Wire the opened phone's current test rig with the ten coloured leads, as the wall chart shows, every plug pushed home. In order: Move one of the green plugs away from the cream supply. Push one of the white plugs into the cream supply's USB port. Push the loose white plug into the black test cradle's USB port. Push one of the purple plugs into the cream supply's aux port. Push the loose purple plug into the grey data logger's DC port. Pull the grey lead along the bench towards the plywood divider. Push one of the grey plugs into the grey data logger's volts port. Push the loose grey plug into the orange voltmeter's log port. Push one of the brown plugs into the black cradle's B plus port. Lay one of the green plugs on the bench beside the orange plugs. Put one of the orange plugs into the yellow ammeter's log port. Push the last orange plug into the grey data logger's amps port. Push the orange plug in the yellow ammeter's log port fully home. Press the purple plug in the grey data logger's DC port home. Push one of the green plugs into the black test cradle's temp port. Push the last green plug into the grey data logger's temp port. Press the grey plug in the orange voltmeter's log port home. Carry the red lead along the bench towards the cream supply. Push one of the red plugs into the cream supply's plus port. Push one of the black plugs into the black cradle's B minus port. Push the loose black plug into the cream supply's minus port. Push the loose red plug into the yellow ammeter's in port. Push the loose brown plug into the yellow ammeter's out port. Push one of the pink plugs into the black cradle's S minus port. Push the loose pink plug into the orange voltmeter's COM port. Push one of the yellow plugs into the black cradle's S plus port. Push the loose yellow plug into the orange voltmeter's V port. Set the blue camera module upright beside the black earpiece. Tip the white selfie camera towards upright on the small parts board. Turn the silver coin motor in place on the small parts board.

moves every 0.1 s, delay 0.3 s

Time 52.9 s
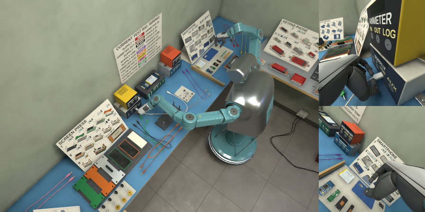C558 R627814589498600497418500558011t515528624i515565625m506544575e704805604 L463863462458584535565500576003t517467607i519442609m507455563e551816413

L525480493t500506501i499493499m500500502
L540479495500501499500t501502500i499495499m500501506
L551484507500502499500
L556491521500502499500m500500506e506491489
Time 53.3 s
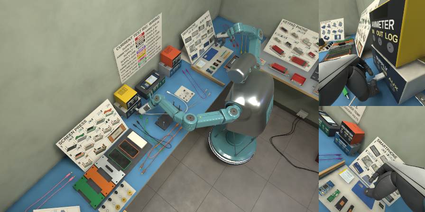C558 R627814589498600497418500558011t515528624i515565625m506544575e704805604 L469857460458584535565500576009t516471607i518438609m507455563e553814408

L555497534500503499500t501499499m500500506e500491504
L552499541500503499500e495493516
L551501544500503499500e493491525
L551501545500503499500
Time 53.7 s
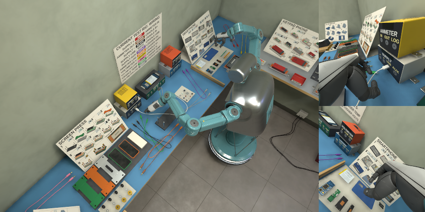C558 R627814589498600497418500558011t515528624i515565625m506544575e704805604 L488852465459584537567500574011t517472607i517435608m507456570e556810402

L551501544499503500500m500500501
L549505544499503499500
L544512541500503499500
L537518536
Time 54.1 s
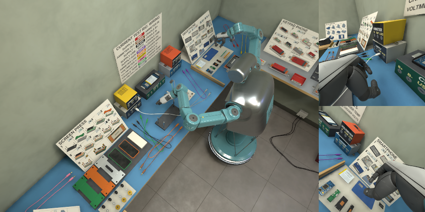C558 R628814589498600497418500558011t515528624i515565625m506544575e704804604 L510852484461584538570500571011t517471606i517434608m507457573e553807414

L526518526500502500500
L515515517
L507509508
hold
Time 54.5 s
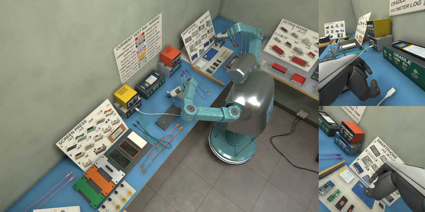C558 R628814589498600497418500558011t515528624i515565625m506544575e704805604 L527858500462584539572500569010t517471606i517434608m507457574e551808430

hold
hold
L496503505500495499500e500498509
L492507510500490499500e502496522
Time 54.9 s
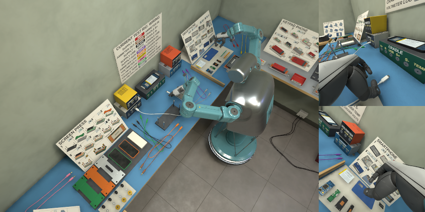C558 R627814589498600497418500558011t515528624i515565625m506544575e704805604 L530861503463584540573500568010t517471606i517434608m507457574e551809433

L489511514500487500500e505495533
L489513515500485501500e506496533
L491514512500489500500e506498528
L493514508500494500500e503503517
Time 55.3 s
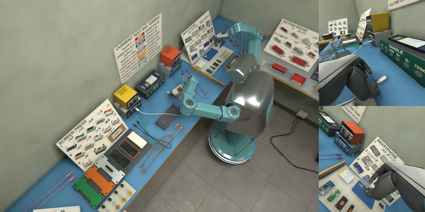C558 R627814589498600497418500558011t515528624i515565625m506544575e704805604 L527863506459584535564500577010t517471606i517434608m507457574e552808441

L496512503500497500500e501504508
L498511501
L498505501
hold
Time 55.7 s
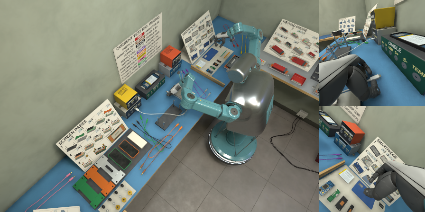C558 R627814589498600497418500558011t515528624i515565625m506544575e704805604 L524869509455584530555500584010t517471606i517434608m507457574e553809449

hold
Lt500498500i500503500
Lt500496500i500505500
hold
Lt500497500i500505500
Lt500498500i501505500
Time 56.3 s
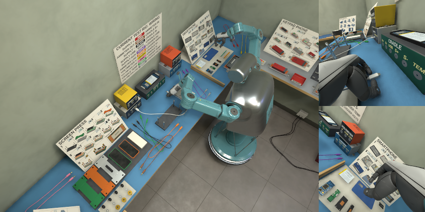C558 R628814589498600497418500558011t515528624i515565625m506544575e704805604 L523870510455584529554500584009t517470606i518436608m507457574e553809450

Lt500498500i501505500
Lt500498500i501505500
Lt500498498i500503498
Lt501491495i502509494m500500497
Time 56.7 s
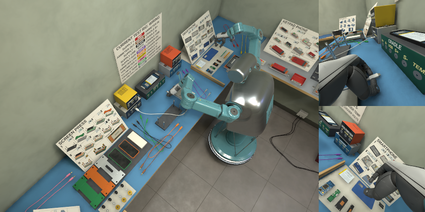C558 R628814589498600497418500558011t515528624i515565625m506544575e704805604 L523870510455584530555500584003t518467606i518441608m507457574e553809450

Lt502483490i503515489
Lt502486493i503513492m500500497
L500501500t501489495i501511494m500500497
Lt501491496i502509495m500500497
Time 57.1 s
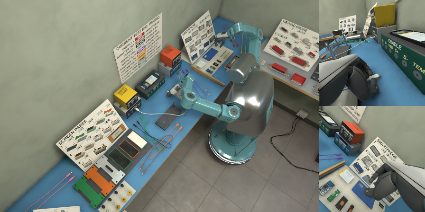C558 R627814589498600497418500558011t515528624i515565625m506544575e704805604 L523871510455584530555500584001t518466606i519443607m507456573e553809450

Lt501489495i502511494m500500497
L501500500t501487493i503513493m500500497
L502496499t501485492i503515491m500500497
L501490498t502483490i504516489m500500497
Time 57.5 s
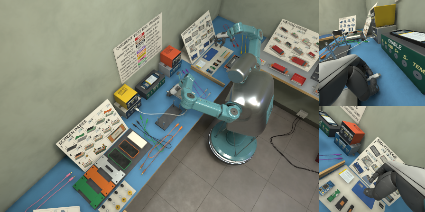C558 R628814589498600497418500558011t515528624i515565625m506544575e704805604 L523870510455584530555500584001t518466606i519443608m507456569e553809450

L494484494500502501500t501487493i503513492m500500497
L486482490499504501500t501491496i502509495m500500497
L473485486499506501500m500499498
L463490484498507501500
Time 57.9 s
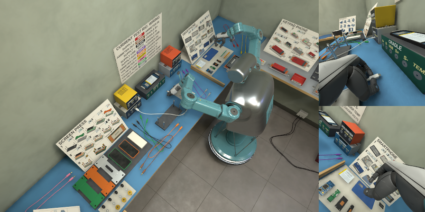C558 R627814589498600497418500558011t515528624i515565625m506544575e704805604 L524868509455584530555500584001t518466606i518443608m507456565e553807448

L461495488498506502500m500499499
L465498496499505502500t501490495i501510494
L474501503t501488494i501512493
L483502506t501486492i502514491
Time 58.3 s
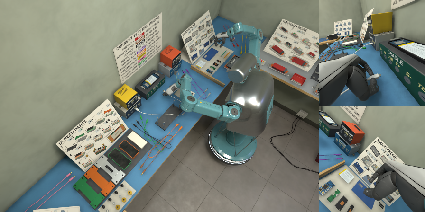C558 R627814589498600497418500558011t515528624i515565625m506544575e704805604 L509862503456584532563503578001t518466606i519443608m507455563e552805439

L493501505t502484491i502515490
L498500502t502488493i498512492
Lt502492496i499509494
hold
